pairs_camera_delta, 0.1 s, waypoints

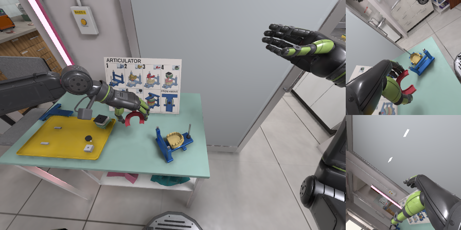R 257 -183 321, -98 -19 4, 17 -79 59, 96, tips 15 -12 123, 21 106 124, 4 106 125, -13 107 122, -28 104 102. L -151 16 514, -2 59 80, -97 19 -16, 68, tips 14 -6 124, 21 -90 125, 5 -90 125, -12 -84 122, -26 -83 111. Base. Camera 568, 0 -69 -73

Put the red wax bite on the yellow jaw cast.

R: position x=-1 y=+0 z=+0 rotation rx=+0.1 ry=+0.0 rz=+0.0 | L: position x=+32 y=+1 z=+0 rotation rx=+0.2 ry=+11.1 rz=+11.6 grip=-15 thumb thumb_x=+1 thumb_y=-8 thumb_z=+0 index index_x=+0 index_y=+4 index_z=+0 middle middle_x=+0 middle_y=+4 middle_z=+0 ring ring_x=+0 ring_y=+0 ring_z=+0 little little_x=-1 little_y=-4 little_z=-2 | base forward=+0 left=+0 turn_left=+0.0
